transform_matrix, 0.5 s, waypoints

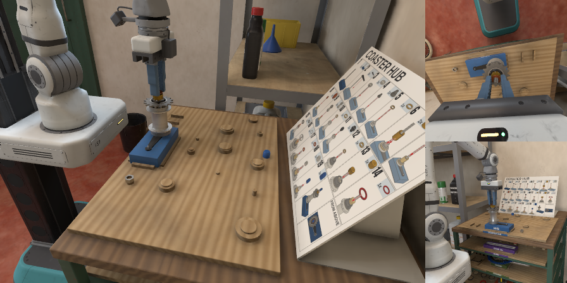R 406 -106 1021, 0 0 -100, 13 99 0, 20. Camera 618 -668 1241, -11 84 -52, 99 16 4
matrix: -0.992 0.129 -0.003 0.406 0.129 0.992 0.001 -0.106 0.003 0.001 -1.000 1.021; gripper: 0.020

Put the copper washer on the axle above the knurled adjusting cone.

matrix: -0.992 0.130 -0.003 0.405 0.130 0.992 0.001 -0.106 0.003 0.001 -1.000 1.020; gripper: 0.035
